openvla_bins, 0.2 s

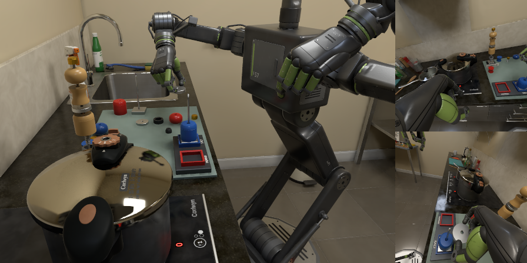R -56 -124 908, 35 88 33, -29 44 -85, 26, tips 16 19 107, 16 75 108, 6 45 62, -10 42 56, -22 42 51. L 183 -79 589, -17 68 71, 90 -19 40, 14, tips 15 -27 124, 15 -67 126, 6 -43 74, -10 -40 66, -22 -39 60. Base. Camera 487, 0 -90 -44

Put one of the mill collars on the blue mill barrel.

129 128 128 128 128 128 28 128 128 128 128 128 128 128 128 128 128 128 128 128 128 128 128 128 128 128 128 128 37 128 128 128 128 128 128 128 128 128 128 128 128 128 128 128 128 128 128
